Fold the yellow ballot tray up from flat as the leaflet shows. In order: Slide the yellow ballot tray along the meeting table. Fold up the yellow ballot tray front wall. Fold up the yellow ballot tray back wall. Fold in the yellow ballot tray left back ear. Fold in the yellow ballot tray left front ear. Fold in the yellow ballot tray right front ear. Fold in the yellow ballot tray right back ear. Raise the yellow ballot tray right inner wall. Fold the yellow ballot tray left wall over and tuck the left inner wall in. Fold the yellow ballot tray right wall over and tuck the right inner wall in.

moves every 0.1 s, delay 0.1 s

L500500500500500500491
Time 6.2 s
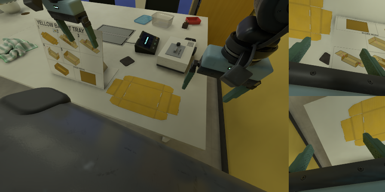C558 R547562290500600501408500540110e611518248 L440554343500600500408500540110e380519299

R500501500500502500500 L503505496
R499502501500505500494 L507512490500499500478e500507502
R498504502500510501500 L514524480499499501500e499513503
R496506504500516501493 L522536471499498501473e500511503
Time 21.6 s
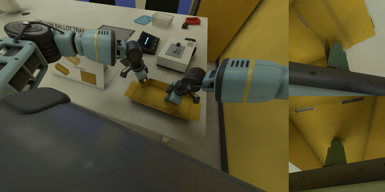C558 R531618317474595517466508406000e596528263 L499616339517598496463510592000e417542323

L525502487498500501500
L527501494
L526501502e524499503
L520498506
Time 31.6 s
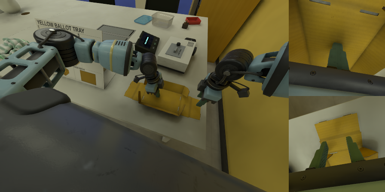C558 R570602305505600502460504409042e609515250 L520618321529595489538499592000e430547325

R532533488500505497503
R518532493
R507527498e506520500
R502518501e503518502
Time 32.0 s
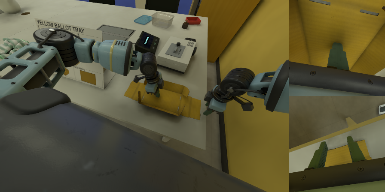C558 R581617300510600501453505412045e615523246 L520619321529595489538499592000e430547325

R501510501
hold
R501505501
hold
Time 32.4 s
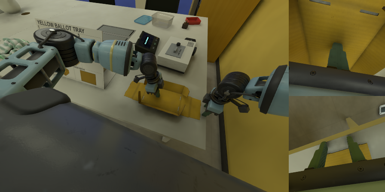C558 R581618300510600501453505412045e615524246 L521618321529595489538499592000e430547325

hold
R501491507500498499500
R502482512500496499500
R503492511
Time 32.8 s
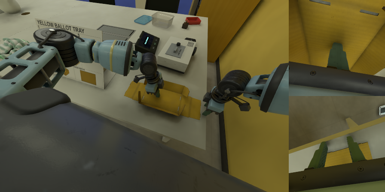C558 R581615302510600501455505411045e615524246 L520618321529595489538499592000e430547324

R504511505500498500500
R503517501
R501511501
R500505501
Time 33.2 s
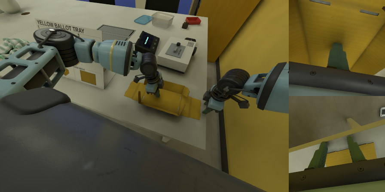C558 R583618303510599501457505410045e614525247 L520618321529595489538500592000e430547324

R500504501
hold
hold
R495503503
R491503505
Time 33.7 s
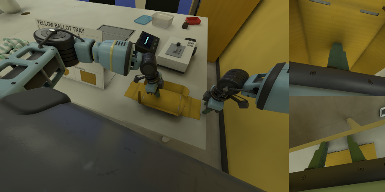C558 R582618304510599500457505410045e614526248 L520618321529595489538499592000e430547325

R489502505
R491502504
R495501503
R496500503
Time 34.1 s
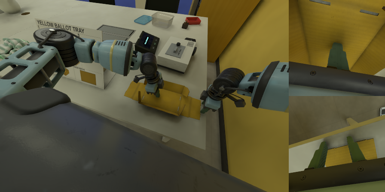C558 R580618304511599500457505410044e612526250 L520618321529595489538499592000e430547325

R495499503497500503500
R495498503493500504500
R494497504491498505500
R494496504491496506500
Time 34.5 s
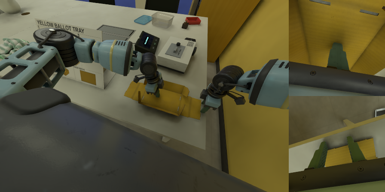C558 R580618304509599493458497409045e611527251 L520618321529595489538500592000e430547325

R495496504493492506500
R497496503496490505500
R496495503498491506500
R495492503499494507500
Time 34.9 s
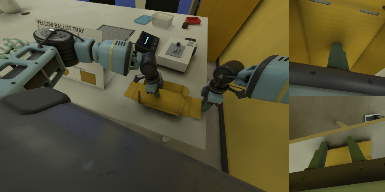C558 R580616305504599484469486406045e610529252 L520618321528595489538500592000e430547325

R492490504501496508500
R490488504502497508500
R487484505502498507500
R483482505503499507500
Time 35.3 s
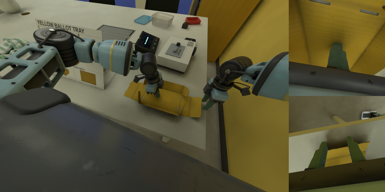C558 R578611306496599485475485404044e612528251 L520618321528595489538499592000e430547325

R479483504507500511500e509494490
R476485502510500514504e515497483
R472489499510500512500e511498486
R467494498508501508507
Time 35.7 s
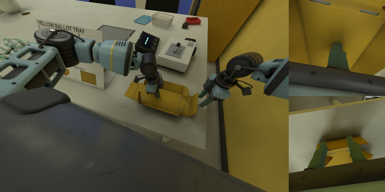C558 R569604307481598496477492403049e615526246 L520619321529595489538499592000e430547325

R464499500505501502500
R464504502503501497504
R469509503501501496500
R477509503499500496508
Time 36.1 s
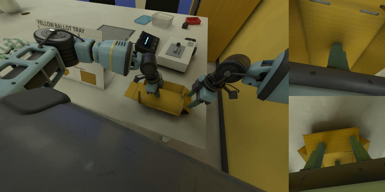C558 R554603307480598504475499403057e613524248 L520618321529595489538499592000e430547325

R490493506
R501474513500500499521
R506462519501501499500
R504466524502502500524
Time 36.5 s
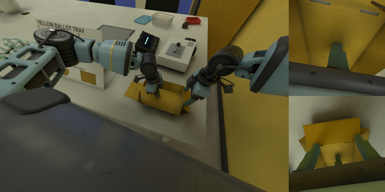C558 R550597310483598505475500403085e608521252 L520618321529595489538500592000e430547324

R493485536503505502500 L500505498
R482505544503508505508 L499495498499500501517
R475519538504506505500e475516523 L495475501500498503500
R474526527505503504500e480517518 L489455506502495505533
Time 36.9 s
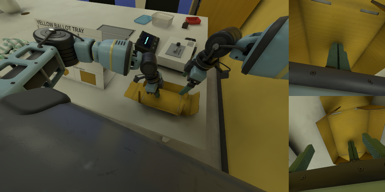C558 R544594327479597511466503406107e599523259 L519614321527596489537501593015e429544324

R479533517505501502500e484521514 L475457511504494507500
R486540512503500501500e487524511 L461470517505494510514
R493544507502500501500e491524508 L447483523505494512500
R498542502 L437492527506495513500
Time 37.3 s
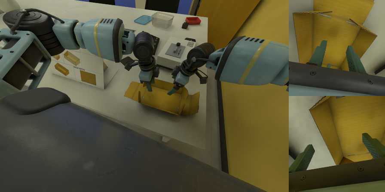C558 R538607333477596515466506406107e594530264 L507601327517599496530499595044e424535324

R500530499 L435505529507496514500
R501518499 L438518528506498515500e473500492
R501508500 L449531524504499511500e481507494
R501508500 L461537519503499506500e485512495
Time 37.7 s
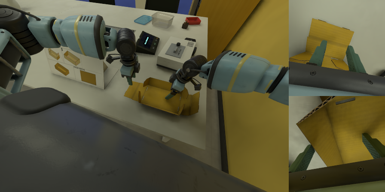C558 R538617333476596515466506406107e592537266 L481604339497600506526495596044e410532321

R501508500 L476536511501500503500
L490529505
L498521501
L501512501
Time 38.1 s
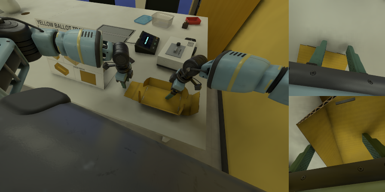C558 R538617333475596514465505406107e592537266 L472618342493600507526495596044e405538319

hold
L500505500
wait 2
R501510500 L504504498
R501512500 L508503496501499500500
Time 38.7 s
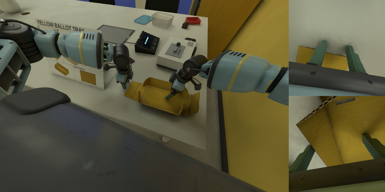C558 R538617333475596514465505406107e592537266 L472619342493600507526495596043e406539319

L510503496
L509503497
L507502498
R501512500 L506501499499500499500
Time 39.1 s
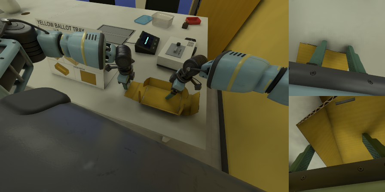C558 R538617333475596514465504406107e592538266 L474619341492599507526495597044e408539320

L505500499496500500500
L506498499492500501500
L506497499490502502500
L507496499490505502500
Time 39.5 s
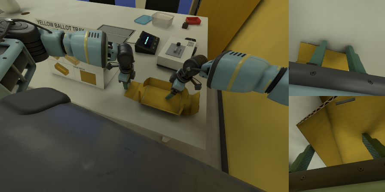C558 R538617333475596513466504406107e592538266 L474618341489599498527505596044e411539321

L506496499491508501500
L504496500493510499500
L505494500494509497500
L506492499495507495500e497495499
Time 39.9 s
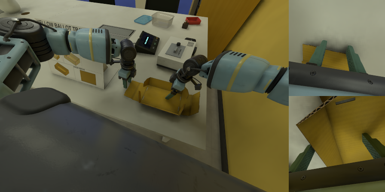C558 R538617333475596513466504406107e592538266 L474617341486599490537514592044e413539322

L508490498496504493500
L510488497497503492503
R500512499 L513484494499502492503
R499512498503500498496 L515482491501501491527
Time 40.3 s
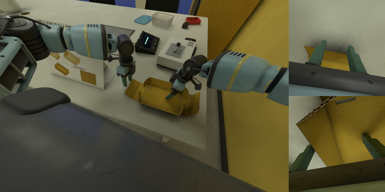C558 R538617333475596513466504406107e592538266 L476612341494599487543515589046e411538321

R498512496 L515485482505500486500
R498512495503500498489 L513489473510499480540
R498513492 L514493466512499479527
R498513494503501499486 L517496464513498483522
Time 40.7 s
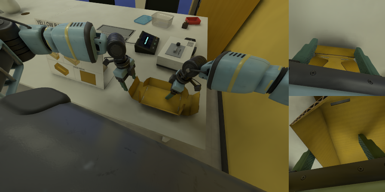C558 R537617331476596514466505406091e592537266 L481606332516599498543495590089e401537317

R497513492 L521498467512496490500e497501498
R498513494502500499487 L523499472511495496500e515499508
R498513494 L522497480505493501500
R500513498502501499495 L520497487500492502500
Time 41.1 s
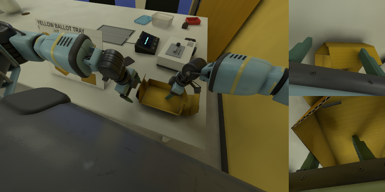C558 R536617328475596514466505406066e594536265 L490605318528595516536474590104e398538316

R500513498 L521502494504493499500
L522508498509495496489
R500513500502500498500 L521507506
L517504513500500500483
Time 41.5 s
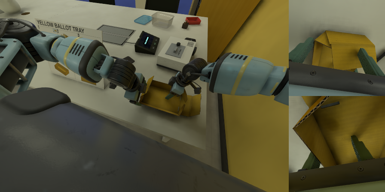C558 R536617328475596514465505406062e594536265 L499606316528593526526467591094e410539321

L512503513497503502500
L510504508496506503500e510494503
L510507504495504504500
L510510501493502506497
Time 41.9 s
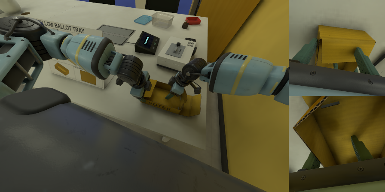C558 R536617328476596514466505406062e594535265 L504607319525595520532473591083e417538323

L509511500489500510500
L508511500484500513504
L504508500477501517500
L500503501472503519510
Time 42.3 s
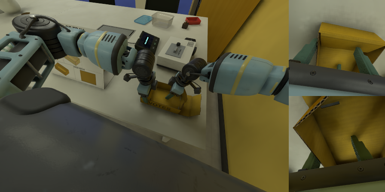C558 R536617328476596514466505406062e594535265 L507610318509600502535495593085e425538325

L498499502469507519500
L496498503469510517486
L496499507474510512500
L497501510481508507500
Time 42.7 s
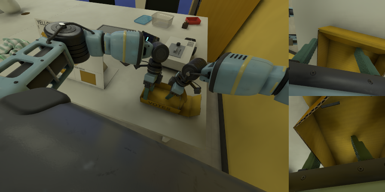C558 R536617328476596514466505406062e594535265 L506610319481590460540544580077e441543325

R500513500502500499500 L498502508490505503500
hold
hold
hold
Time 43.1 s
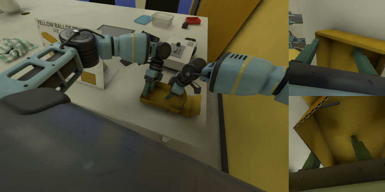C558 R536617328476596514466505406062e594535265 L505610321475583450543556571077e448547324

hold
hold
L500502503
hold
L500502502
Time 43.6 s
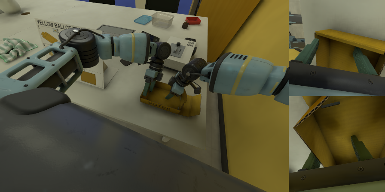C558 R536617328476596514466505406062e594535265 L505610322475583450543556571077e448547324

hold
hold
R500514500 L498500501499501501500
L495499502e498495500
R501515499 L494498503500501500500
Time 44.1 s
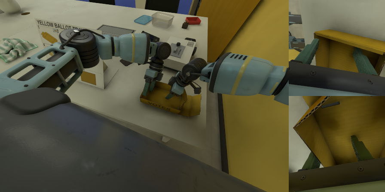C558 R536617328476596514466505406062e594535265 L505610322474583450543556571077e449547324

R502515499 L493498504
R503516498 L492499504
R504516498 L490499506
R505516498 L488501506
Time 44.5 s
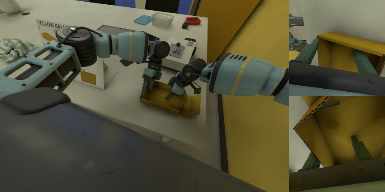C558 R536617328475596514466505406062e594536265 L503609322475583451545555570077e447545325

R506516497 L486504506
L486505507
L486507507
L487511506503498505500
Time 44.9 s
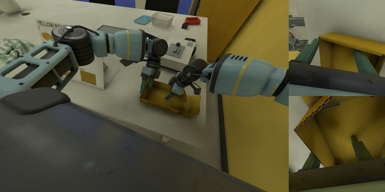C558 R535617328474595515465505406062e595536265 L502608323477584450548554569077e444545325

L488515505504498505500
L488518505504497505500
L488521505504497505500
L487520506504497505500
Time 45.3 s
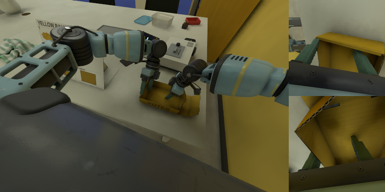C558 R535617328473595516465505407062e595536265 L502610323478586453549551571076e443546325

L486517506504497506500
L486517506
hold
hold
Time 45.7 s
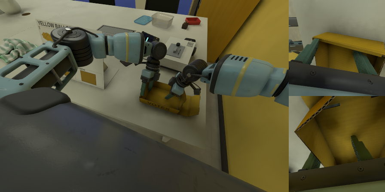C558 R535617328473595516465505407062e595536265 L502611323479587455549549572076e443546325

R506516499 L489513504502497506500
R504516499 L492510503501497506500
R503516500 L495505501500497506500
R501516501 L499502499498497506508
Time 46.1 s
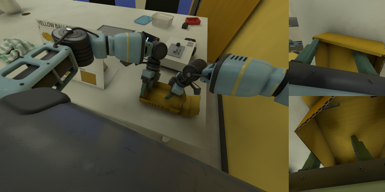C558 R535617328474595515465505407062e594536265 L503611323477586455548551572077e444546325

L500500500498498505500
R501517501 L501500500498499504505
R501518501 L501501500498499503500
L501502500498499502500
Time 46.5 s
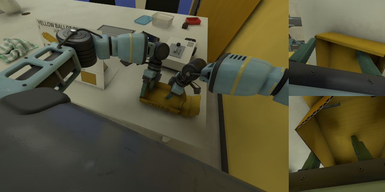C558 R536617328475596514465504406062e594536265 L503611322474583452544555571090e447547325

R501519501 L499502502
R501520501 L498501503e500496501
L496501504
R502520500 L495501504
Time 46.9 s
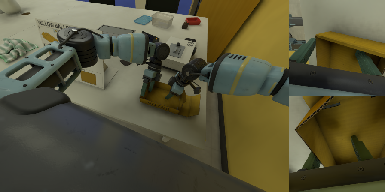C558 R535617328475596513465504406062e594536265 L503610322473583451544556570090e447546325

R503521500 L493501505
R504521500 L492501505
R505521500 L490501506
R506521499 L489501506
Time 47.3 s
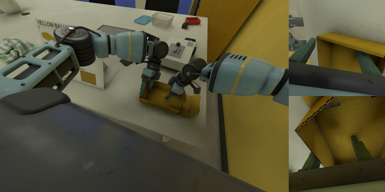C558 R535617328474596514465504406062e594536265 L502609322475583451546555570090e445545325

L490500506
R507521499 L491500506
R507521499 L492500505
R508521498 L492499505
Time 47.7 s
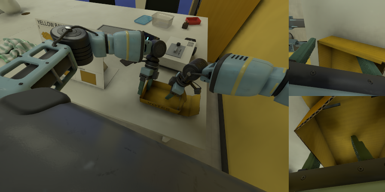C558 R536617328473595514465504406062e595536265 L500609323475583450546555569091e443545325

L492498506
L492498506
R509521498 L492497506
L491497506
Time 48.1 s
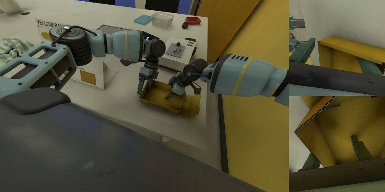C558 R535617328473595514465504406062e595536264 L499608323475583450547556569092e442545325

hold
L492497507
hold
hold
L493499507502497504490
